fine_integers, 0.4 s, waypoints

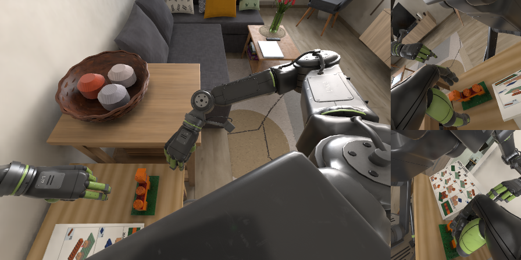R 254 -61 927, -21 26 -94, -48 82 33, 0, tips 21 44 80, 17 48 125, 6 43 74, -10 40 67, -22 39 60. L 274 200 973, 0 1 -100, 34 94 1, 70, tips 15 -4 125, 24 -89 125, 7 -89 125, -10 -40 66, -22 -39 59. Base. Head -26 58. Camera 84 -29 1424, 48 -23 -85, -44 -90 0
25443,-6141,92735,7920,-28647,-4610,0,2107,4426,8045,1736,4801,12462,575,4307,7429,-986,3975,6652,-2244,3901,5977,27434,19983,97280,-5425,-30926,-211,7048,1474,-369,12453,2356,-8911,12534,652,-8922,12522,-979,-3989,6617,-2160,-3856,5916,0,0,0,-4522,10092

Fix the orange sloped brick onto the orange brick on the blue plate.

25452,-6146,92733,7920,-28654,-4609,0,2104,4379,8055,1709,4745,12481,573,4308,7420,-988,3975,6643,-2242,3902,5969,27282,19938,97282,-5426,-30925,-214,7064,1483,-344,12441,2352,-8994,12526,646,-8968,12519,-985,-4069,6566,-2120,-3869,5859,2,0,-5,-4517,10091
